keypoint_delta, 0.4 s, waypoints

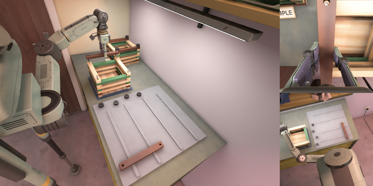R -215 472 883, 0 100 0, 49 0 -87, 29. Base. Camera 674, 7 69 72, 100 -10 0

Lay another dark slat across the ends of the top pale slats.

R500525500505499493496499508 B500500500
